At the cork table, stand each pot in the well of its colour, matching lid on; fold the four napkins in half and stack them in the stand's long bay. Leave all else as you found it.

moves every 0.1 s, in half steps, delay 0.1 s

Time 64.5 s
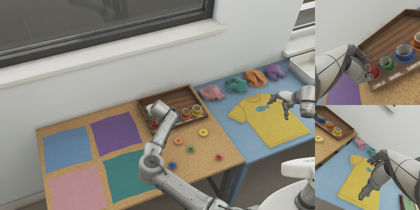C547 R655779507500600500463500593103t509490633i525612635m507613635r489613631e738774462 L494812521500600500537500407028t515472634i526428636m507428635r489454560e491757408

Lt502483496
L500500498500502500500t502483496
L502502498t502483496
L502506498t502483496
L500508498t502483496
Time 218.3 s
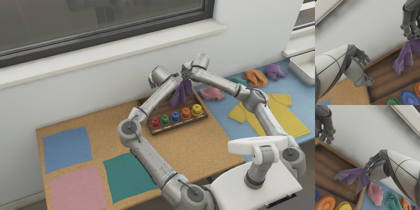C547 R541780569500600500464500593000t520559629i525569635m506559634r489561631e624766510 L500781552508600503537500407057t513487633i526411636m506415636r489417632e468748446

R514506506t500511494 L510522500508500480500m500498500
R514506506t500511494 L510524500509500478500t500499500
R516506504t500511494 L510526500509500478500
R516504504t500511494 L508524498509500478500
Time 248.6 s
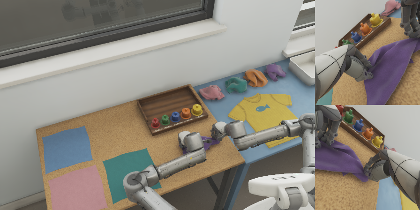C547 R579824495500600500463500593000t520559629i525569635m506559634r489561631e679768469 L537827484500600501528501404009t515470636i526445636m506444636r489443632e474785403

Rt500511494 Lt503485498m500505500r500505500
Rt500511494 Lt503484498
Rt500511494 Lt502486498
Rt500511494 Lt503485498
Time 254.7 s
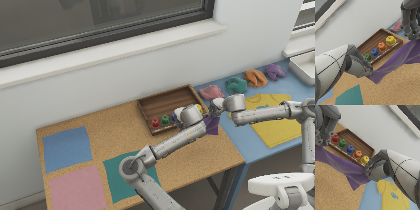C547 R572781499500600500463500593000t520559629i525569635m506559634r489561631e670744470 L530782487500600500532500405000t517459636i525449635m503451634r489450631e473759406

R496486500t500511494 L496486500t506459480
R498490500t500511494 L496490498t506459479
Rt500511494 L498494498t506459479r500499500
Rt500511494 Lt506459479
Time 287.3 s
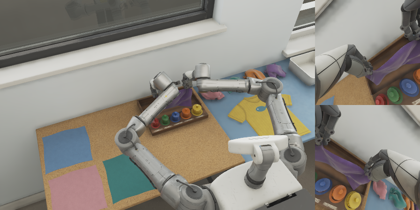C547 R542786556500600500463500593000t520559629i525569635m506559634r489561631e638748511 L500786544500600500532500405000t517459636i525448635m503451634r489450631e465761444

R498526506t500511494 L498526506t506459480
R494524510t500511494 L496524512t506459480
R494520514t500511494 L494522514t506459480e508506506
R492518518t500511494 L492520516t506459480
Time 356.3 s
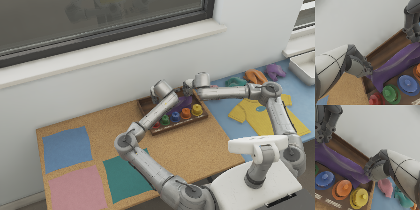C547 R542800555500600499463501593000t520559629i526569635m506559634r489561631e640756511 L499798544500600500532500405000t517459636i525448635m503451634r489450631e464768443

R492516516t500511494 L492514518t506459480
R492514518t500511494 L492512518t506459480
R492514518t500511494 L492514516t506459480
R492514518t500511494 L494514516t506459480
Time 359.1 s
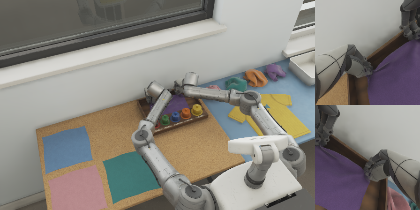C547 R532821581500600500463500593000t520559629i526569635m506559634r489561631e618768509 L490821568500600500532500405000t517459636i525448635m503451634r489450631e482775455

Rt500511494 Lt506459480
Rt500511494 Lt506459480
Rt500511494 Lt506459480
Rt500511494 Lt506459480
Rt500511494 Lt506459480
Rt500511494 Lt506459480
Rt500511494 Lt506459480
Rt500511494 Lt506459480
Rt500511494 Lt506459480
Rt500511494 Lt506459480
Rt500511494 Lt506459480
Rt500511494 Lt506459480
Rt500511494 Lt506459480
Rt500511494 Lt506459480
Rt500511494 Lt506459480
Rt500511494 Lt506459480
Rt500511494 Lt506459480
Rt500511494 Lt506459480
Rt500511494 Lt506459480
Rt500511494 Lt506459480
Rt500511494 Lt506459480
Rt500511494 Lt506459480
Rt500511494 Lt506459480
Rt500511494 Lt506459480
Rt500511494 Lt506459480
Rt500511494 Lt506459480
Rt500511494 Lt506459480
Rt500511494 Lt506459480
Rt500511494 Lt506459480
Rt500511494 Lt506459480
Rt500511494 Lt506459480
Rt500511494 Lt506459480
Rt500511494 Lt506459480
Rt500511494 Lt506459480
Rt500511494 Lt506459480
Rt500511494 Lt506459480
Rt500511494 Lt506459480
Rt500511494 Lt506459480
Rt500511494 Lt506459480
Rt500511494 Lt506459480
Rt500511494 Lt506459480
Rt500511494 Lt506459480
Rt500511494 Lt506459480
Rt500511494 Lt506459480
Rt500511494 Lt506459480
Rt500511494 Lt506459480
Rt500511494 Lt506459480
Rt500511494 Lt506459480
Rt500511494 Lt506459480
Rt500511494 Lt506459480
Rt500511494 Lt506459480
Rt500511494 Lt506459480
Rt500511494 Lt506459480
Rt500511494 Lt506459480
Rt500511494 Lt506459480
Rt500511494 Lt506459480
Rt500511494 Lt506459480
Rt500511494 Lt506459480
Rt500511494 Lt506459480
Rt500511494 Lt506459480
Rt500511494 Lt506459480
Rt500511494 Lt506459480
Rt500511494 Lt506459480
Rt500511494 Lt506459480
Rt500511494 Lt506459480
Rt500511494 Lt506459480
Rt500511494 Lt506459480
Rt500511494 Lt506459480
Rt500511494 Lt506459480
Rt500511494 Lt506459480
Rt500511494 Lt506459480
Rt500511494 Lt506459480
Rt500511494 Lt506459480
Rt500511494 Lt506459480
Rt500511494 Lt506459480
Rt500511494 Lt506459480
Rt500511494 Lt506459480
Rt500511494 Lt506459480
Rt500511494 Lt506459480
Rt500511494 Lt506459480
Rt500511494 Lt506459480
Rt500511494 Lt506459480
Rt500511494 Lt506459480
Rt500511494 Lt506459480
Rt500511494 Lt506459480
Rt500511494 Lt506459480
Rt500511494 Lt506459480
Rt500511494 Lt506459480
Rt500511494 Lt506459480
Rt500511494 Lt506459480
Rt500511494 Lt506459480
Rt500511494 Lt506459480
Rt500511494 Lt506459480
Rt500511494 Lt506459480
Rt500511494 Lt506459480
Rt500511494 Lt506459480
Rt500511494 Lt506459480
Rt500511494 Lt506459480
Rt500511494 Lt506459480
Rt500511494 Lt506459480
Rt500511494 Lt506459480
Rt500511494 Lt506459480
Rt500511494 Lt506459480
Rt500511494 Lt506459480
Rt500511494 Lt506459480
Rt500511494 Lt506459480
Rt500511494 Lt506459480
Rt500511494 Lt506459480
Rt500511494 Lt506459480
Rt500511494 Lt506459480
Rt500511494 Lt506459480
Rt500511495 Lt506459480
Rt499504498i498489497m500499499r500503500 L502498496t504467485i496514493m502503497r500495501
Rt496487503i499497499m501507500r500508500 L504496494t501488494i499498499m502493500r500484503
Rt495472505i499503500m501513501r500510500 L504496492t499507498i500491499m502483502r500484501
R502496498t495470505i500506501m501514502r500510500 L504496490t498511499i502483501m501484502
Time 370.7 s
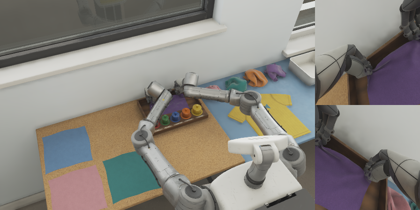C547 R532821581500600500463500593000t519553630i525566634m506563634r489566631e618768509 L490821567500600500532501405000t517457634i524443636m505447634r489440633e481776455

L504496490t498515500i501484499m501487500r500493499
R500496498t499492501m500506501 L502498492t499508500i501491500m502484501r500493499
R500496500m500505501 L502498494t500502500m502485501
R500494500m500506501 L502496496i500501501m502486503r500498500
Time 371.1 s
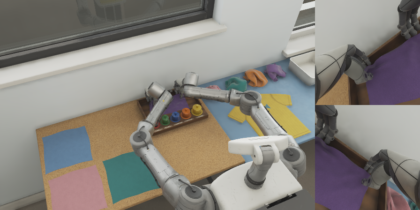C547 R532821581500600500463500593028t515527634i525574636m507571635r489574631e618768509 L491821565499600501532501405023t515471634i525428635m506434633r489430631e480776453

R502492500 L502492498m501487503
R502490500m500506502 L502490498t500499500m501488503
R502486500 L500486498m501489503
R500482498 L500484496m500494502
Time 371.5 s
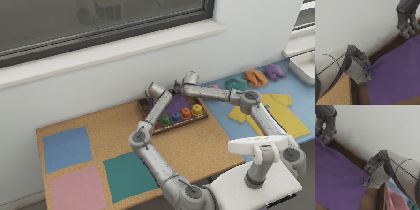C547 R532819581500600500463500593030t515527634i525574636m507575636r489574631e618767509 L491819565499600501532501405027t515470634i525429636m508423635r489429631e479776453

R502474496m500501500 L502476496m500499501
R504466496m500498499e494482500 L502468494m499506500
R504460494m500497499e496474500 L504460492m499509499
R504458490 L504456490
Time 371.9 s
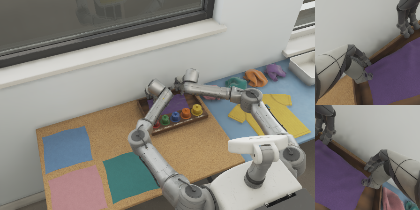C547 R532814581500600500463500593031t515527634i525574636m507576636r489574631e618764509 L491814564500600500532501405027t515469634i525429636m507423636r489429631e478773453

R506458486 L506456488
R508456484 L506458484
R508460482 L508460482m500501500e492478496
R508464480 L508464480
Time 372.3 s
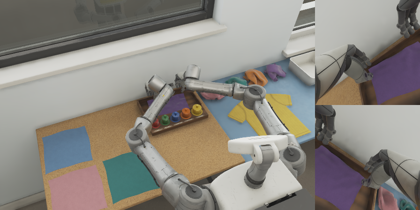C547 R533805578500600500463500593030t515527634i525574636m507574636r489574631e621759510 L492805562500600501532501405024t515469634i525429636m507429636r489429631e476769452

R508470482 L508470480
R508478484 L508478482
R506488486 L506486486
R506492490 L504492490
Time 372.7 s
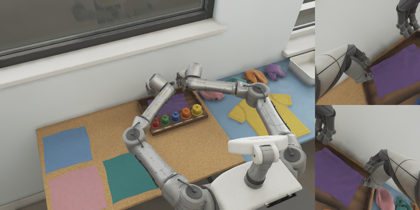C547 R534800575500600500463500593030t515527634i525574636m507574636r489574631e624756510 L493799558500600501532501405024t515469634i525429636m507429636r489429631e473766450

L502496494
hold
hold
R500500496t500498500i500502500m500502500r500502500 L502500498t500503500i500497500m500497500r500497500
R500502496t499495500i500506500m500505500r500506500 L502504498498500498500t499506500i500494500m500494500r500493500
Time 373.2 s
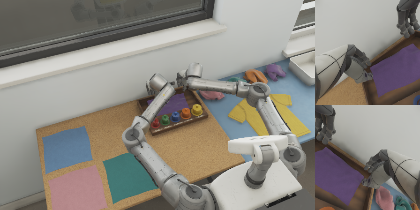C547 R535799574500600500463500593030t515527634i525574636m507574636r489574631e625756510 L494799558500600500532500405024t515469634i525429636m507429636r489429631e472766450

R502508494498498500500t499492500i500509500m500508500r500509500 L502508496498498498500t499509500i500491500m500491500r500490500
R502512494t498490500i500510500m500510500r500510500 L500512496498498500500t498510500i500490500m500490500r500490500
R502514492496500498500t498489500i500510500m500511500r500510500 L500516498496498500500t498511500i500489500m500489500r500490500
R502518492t498489500i500511500m500511500r500511500 L500518498494498498500t498511500i500489500m500489500r500490500
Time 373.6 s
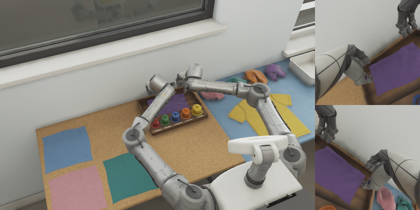C547 R535802573500600498462502593050t513518635i525584636m507584636r489585632e625757511 L494801557500600499533498406045t514480634i525418636m507418636r489417631e472766450

R502520492496500498500t498489499i500511499m500510499r500511500 L500522496494496498500t498511500i500489500m500489500r500489500
R502522490494500498500 L500524496496496498500t498509500i500491500m500491500r500490500
R502522490494500498500i500503500m500504500 L500524496496496498500
R502524492496500498500t500499500 L500522496494498498500
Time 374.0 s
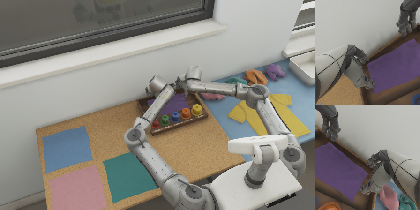C547 R535807571502600494463506593074t511506634i525596635m507596635r489597632e625759510 L493807557502600495536494407072t511493634i525405636m507405636r489404631e474768451

R502524492496500498500 L500522498496498498500
R502522494 L500524498498498498500
R500522494e492512498 L500524496
R500524496e492512498 L500524496
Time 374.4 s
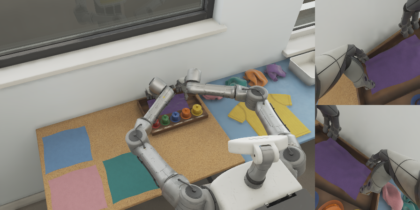C547 R535812571503600492463509592075t511505634i525596636m507597635r489597632e624761510 L493812557504600491537491408074t511494634i525404636m507404636r489403631e475771452

R502524496e490514500 L502522498
R502526498e492518498 L502524498
R500522498 L502522498
R500520498 L500520496
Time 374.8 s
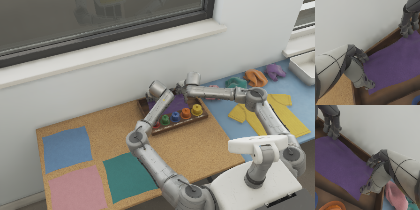C547 R535818570503600492463509592075t511505634i525596636m507597635r489597632e624764510 L493818557504600492537491407074t511494634i525404636m507404636r489403631e476774451

R502516498 L500516496
R502514498 L502514498
R502510498 L502510498
R502506498 L500506498
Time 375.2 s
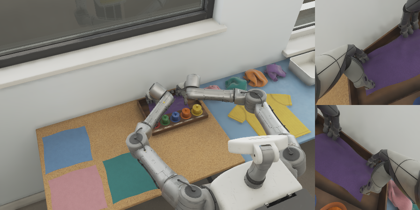C547 R535822570503600492463509592075t511505634i525596636m507597635r489597632e624766510 L494822557504600492537491407074t511494634i525404636m507404636r489403631e476776451

hold
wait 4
L502500498
R500500498
R500502498 L502502496
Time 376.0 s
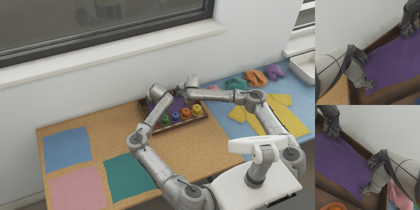C547 R535822570503600492463508592075t511505634i525596636m507597635r489597632e624767510 L493822557504600492537491407074t511494634i525404636m507404636r489403631e476777451

R502502496 L500502496
R502502496 L500502498
L500502498
L502504498m500499500
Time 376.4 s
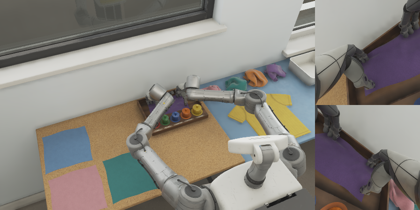C547 R535823570503600492463508592075t511505634i525596636m507597635r489597632e624767510 L493823557504600492537491407074t511494634i525404636m507404636r489403631e476777451

hold
R500500498 L500504498
hold
R500500500 Li500499499
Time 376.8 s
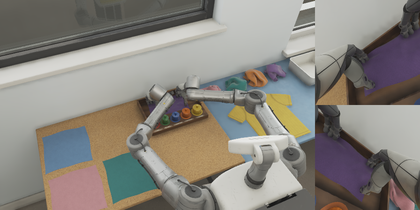C547 R535823570503600492463508592075t511505634i525596636m507597635r489597632e624768510 L493823557503600492537492407074t511495634i525404636m507404635r489403631e476777451

R500500502 L500502498m499498500
R498500504 L500502500
R498498504 L500502502
R498500504 L498502502m500497501
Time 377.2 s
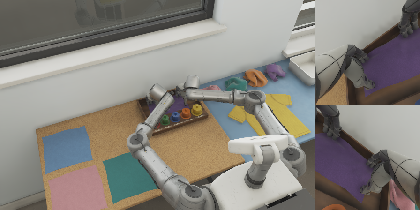C547 R535824571503600492463508592075t511505634i525596636m507597635r489597632e623768510 L493823557503600492537491407074t511495634i525403635m506405635r489403631e476777451

R498500506 L498502502i500500501
R498500506 L498500502m500496501
R498502506 L498502502
R498502506 L498502502
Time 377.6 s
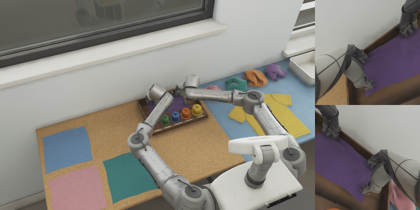C547 R534824573503600492463508592074t511505634i525596636m507596635r489597632e622768510 L493823558503600492537491407075t511495634i525403636m506404635r489403631e477777452

L500502502m501496501
R500502502 L500502502
hold
Ri500501499m499502500 Lm500494500
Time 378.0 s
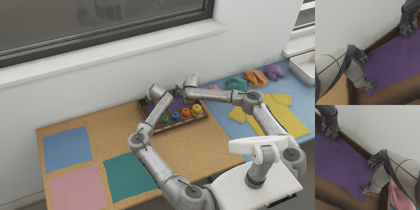C547 R534824574503600492463508592074t511505634i525596636m507596635r489597632e620768509 L493823559503600492537492408074t511495634i525403636m506406636r489403631e478777452

Lm500493500
Ri500501500
Rm500502501 L500502500m501492500
Lm501492499
Lm501491499
R500500500t500502500i500498500m500499500r500499500 Lm500498500r500501500
R500494500t501505500i500495500m500495500r500496500 L500494500t501496500i500503500m500504500r500505500
R500484498498500500500i500495500 L502484498
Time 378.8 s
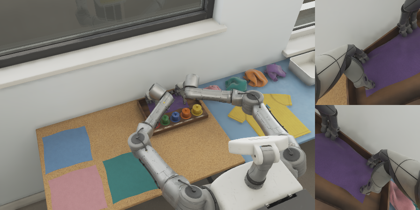C547 R534824574503600492463508592073t511506634i525596635m506596635r489597632e620768509 L493823559503600493537492408073t511494634i525403636m507406636r489403631e478777452

R502466496t501505500i500495500m500495500r500495500 L504466492i500503500m500503500r500505500
R506450492t500507500i500496500m500498500r500494500 L506450486t501496500i500503500r500503500
R508434486t500501500i500499500r500499500 L508436484500500502500i500503500
R510426484502502500500t500504500i500497500m500498500r500498500 L510428482502500502500i500503500
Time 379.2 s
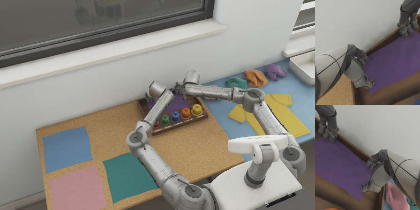C547 R534816573503600492463509592060t512513634i525590635m506590635r489590632e621765510 L493816557503600492537491407064t512489634i525407636m507410636r489409631e476774452

R509424478504500500500t500498500i499500500m500499500r500501500 L511426478t500497500i500501500m500502500
R513428472504500502500t500499500i500501500 L511430472502500500500t500490499i499505499m500504499
R517444458i500501500e530468503 L519444460502502502500t500500499i500499500m500500499e478476487
R525462445500502500500 L523460447502502502500t499503500i500500499m500498500
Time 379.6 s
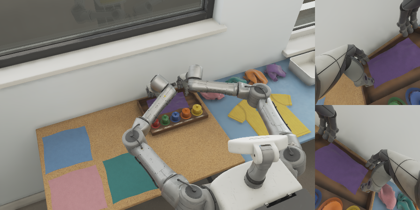C547 R536801568502600495463505593060t512513634i525590635m506589635r489591632e627757511 L495801552502600494537494407054t513483634i524412635m506413635r489409631e472768450

R528478433500502500500 L526476435i500499500
R532490425502502500500 L530490427500502500500
R534498419r500499500 L534498421500502500500
R536500419 L534500421500502500500
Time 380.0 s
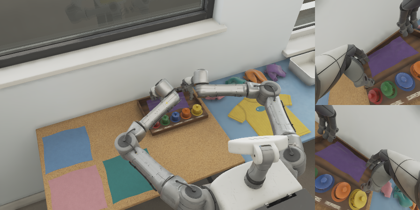C547 R543797554501600497464503593061t512512634i525590635m506589635r489591632e637754511 L501797538501600497536497407061t512488634i525410635m507410635r489409631e464768443

R536500419500502500500e538496497 L534500421500502500500
R534500419 L534500421e475506473
R534500417 L534498419500502500500
R534498417500502500500 L534498419
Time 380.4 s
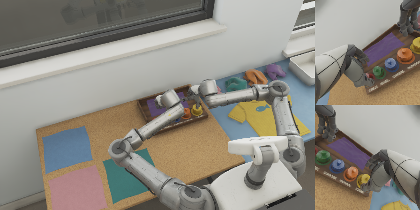C547 R550796536500600498465502594061t512512634i525590635m506589635r489590632e648753511 L508796521500600498535498406061t512488634i524410635m507410635r489409631e458770437

R536502417 L534502419498502500500
R534500419 L534500423498502500500
R532500423500502498500 L534500425500502500500
R530500427 L532498429e490498488
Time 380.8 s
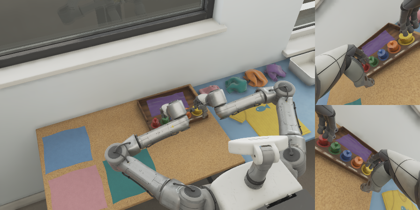C547 R557796519500600500466500594061t512512634i525590635m506589635r489590632e654753510 L516796504500600500534500406061t512488634i524410635m507410635r489409631e454772432

R527500437 L527498439498502500500e490482490
R521500449500500500500 L521500451498502500500e492470492
R515500464 L515500466e494476494
R509500476 L509500476
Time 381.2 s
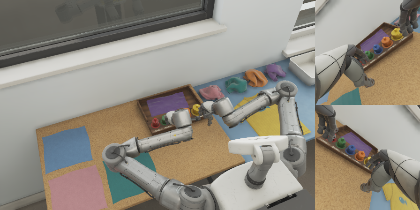C547 R562796507499600501467499594061t512512634i525590635m506589635r489590632e656753509 L520796493500600501533501406061t512488634i524410635m507410635r489409631e452769429

R504500488 L506498488
R500498494
L502498498
hold
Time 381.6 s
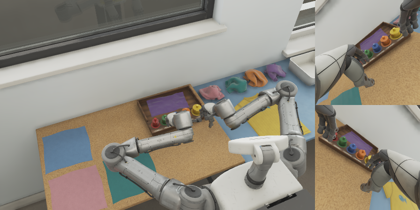C547 R563796505500600500467499594061t512512634i525590635m506589635r489590632e656752509 L521796491500600500533500405061t512488634i524410635m507410635r489409631e451767429

hold
B499505500
B497514500
R498498496 B495524500
B493533500
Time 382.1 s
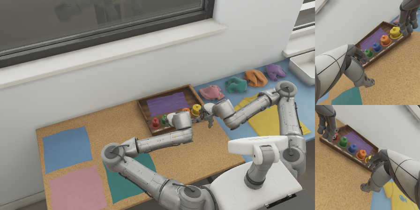C547 R562797504499600500467500594061t512512634i525590635m506589635r489590632e654752508 L520796489499600499533500405061t512488634i524410635m507410635r489409631e449767427

B491542500
B490550500
B489555500
B487560500
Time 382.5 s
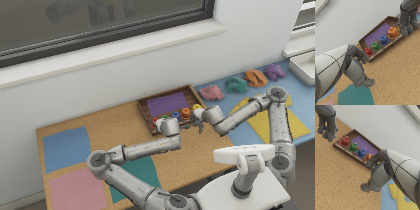C547 R546796494500600500467500594061t512512634i525590635m506589635r489590632e639752498 L504796479500600500533500405061t512488634i524410635m507410635r489409631e434767417

B486564500
B486566500
B487566501
B487566501
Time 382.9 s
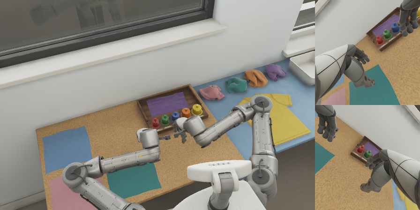C547 R523796478500600500467500594061t512512634i525590635m506589635r489590632e616752483 L481796464500600500533500405061t512488634i524410635m507410635r489409631e411767402

B487563500
B487559500
B489554500
B490547500
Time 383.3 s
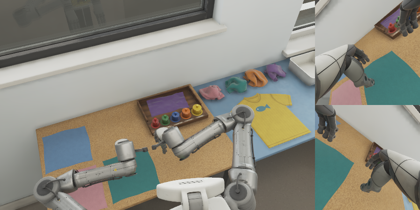C547 R499796463500600500467500594061t512512634i525590635m506589635r489590632e592752468 L457796449500600500533500405061t512488634i524410635m507410635r489409631e387767387

B492539500
B494530500
B496520500
B498510500
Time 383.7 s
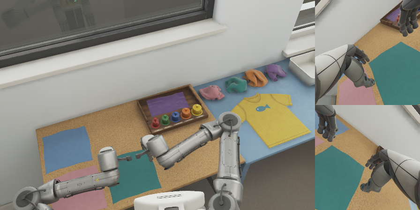C547 R484796453500600500467500594061t512512634i525590635m506589635r489590632e578752458 L442796439500600500533500405061t512488634i524410635m507410635r489409631e372767377

hold
hold
hold
hold
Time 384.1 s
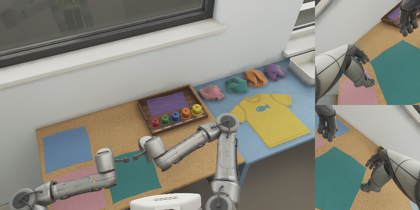C547 R482797452500600500467500594061t512512634i525590635m506589635r489590632e575752457 L440796438500600500533500405061t512488634i524410635m507410635r489409631e370767376

hold
R500504498 L500504498
R502510498 L502510498
R502518498 L504516500
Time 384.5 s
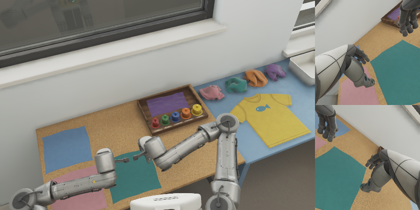C547 R482797452500600500467500594061t512512634i525590635m506589635r489590632e575753457 L440797438500600500533500405061t512488634i524410635m507410635r489409631e370768376

R502524498 L504524498
R504534500 L502534498
R504540500 L502542498
R504546500 L504544500
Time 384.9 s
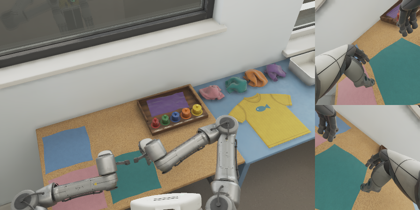C547 R482802452500600500467500594061t512512634i525590635m506589635r489590632e576757457 L441802438500600499533500405061t512488634i524410635m507410635r489409631e371772375

R504548498500502500500 L504548500
R504548498 L504548500
R504548498 L504550498
R504546500e502528496 L504546498
